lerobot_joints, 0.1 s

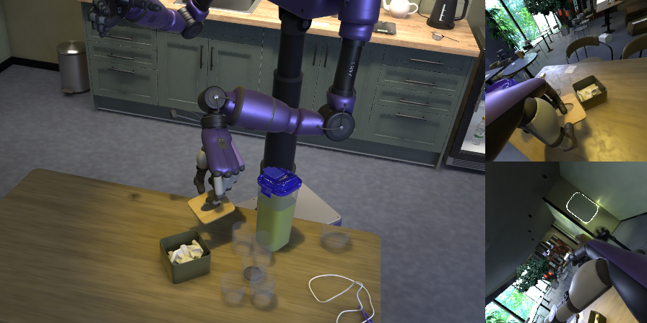R joints 18 25 -15 112 95 -44 39, 683 -70 1409, -20 98 6, 98 19 6, 168, tips 26 -19 216, 37 182 218, 7 183 219, -22 184 213, -49 181 180. L joints 6 9 -21 106 -28 -107 104, 626 383 894, 21 -3 -98, -4 -100 3, 16, tips 30 -52 196, 30 -111 198, 12 -79 110, -18 -75 98, -39 -73 89. Torso joints 739. Camera 1333 1604 1994, -47 -68 -56, -84 53 7
{"right_j1.pos": 18.4, "right_j2.pos": 24.6, "right_j3.pos": -15.2, "right_j4.pos": 112.3, "right_j5.pos": 95.3, "right_j6.pos": -43.9, "right_j7.pos": 38.7, "right_grip.pos": 100, "right_thumb_x.pos": 26.2, "right_thumb_y.pos": -18.5, "right_thumb_z.pos": 216.2, "right_index_x.pos": 36.8, "right_index_y.pos": 182.4, "right_index_z.pos": 218.3, "right_middle_x.pos": 7.0, "right_middle_y.pos": 183.1, "right_middle_z.pos": 219.3, "right_ring_x.pos": -21.9, "right_ring_y.pos": 183.8, "right_ring_z.pos": 212.8, "right_little_x.pos": -49.1, "right_little_y.pos": 180.7, "right_little_z.pos": 180.0, "left_j1.pos": 5.7, "left_j2.pos": 9.1, "left_j3.pos": -21.3, "left_j4.pos": 105.8, "left_j5.pos": -28.1, "left_j6.pos": -106.8, "left_j7.pos": 104.4, "left_grip.pos": 10, "left_thumb_x.pos": 29.7, "left_thumb_y.pos": -52.4, "left_thumb_z.pos": 196.2, "left_index_x.pos": 29.6, "left_index_y.pos": -111.0, "left_index_z.pos": 198.4, "left_middle_x.pos": 11.6, "left_middle_y.pos": -78.9, "left_middle_z.pos": 110.2, "left_ring_x.pos": -17.7, "left_ring_y.pos": -75.3, "left_ring_z.pos": 97.6, "left_little_x.pos": -39.1, "left_little_y.pos": -73.4, "left_little_z.pos": 88.9, "t1.pos": 739.5}

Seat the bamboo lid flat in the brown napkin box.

{"right_j1.pos": 18.5, "right_j2.pos": 24.6, "right_j3.pos": -15.3, "right_j4.pos": 112.3, "right_j5.pos": 95.2, "right_j6.pos": -43.9, "right_j7.pos": 38.9, "right_grip.pos": 100, "right_thumb_x.pos": 26.1, "right_thumb_y.pos": -18.5, "right_thumb_z.pos": 216.2, "right_index_x.pos": 36.9, "right_index_y.pos": 182.3, "right_index_z.pos": 218.3, "right_middle_x.pos": 6.9, "right_middle_y.pos": 183.1, "right_middle_z.pos": 219.3, "right_ring_x.pos": -22.0, "right_ring_y.pos": 183.8, "right_ring_z.pos": 212.8, "right_little_x.pos": -49.1, "right_little_y.pos": 180.7, "right_little_z.pos": 180.0, "left_j1.pos": 6.1, "left_j2.pos": 10.0, "left_j3.pos": -21.1, "left_j4.pos": 105.2, "left_j5.pos": -27.1, "left_j6.pos": -105.2, "left_j7.pos": 104.9, "left_grip.pos": 1, "left_thumb_x.pos": 31.4, "left_thumb_y.pos": -69.4, "left_thumb_z.pos": 190.1, "left_index_x.pos": 32.6, "left_index_y.pos": -94.0, "left_index_z.pos": 190.5, "left_middle_x.pos": 11.5, "left_middle_y.pos": -78.9, "left_middle_z.pos": 110.9, "left_ring_x.pos": -17.9, "left_ring_y.pos": -75.7, "left_ring_z.pos": 97.0, "left_little_x.pos": -38.4, "left_little_y.pos": -73.3, "left_little_z.pos": 89.0, "t1.pos": 738.5}
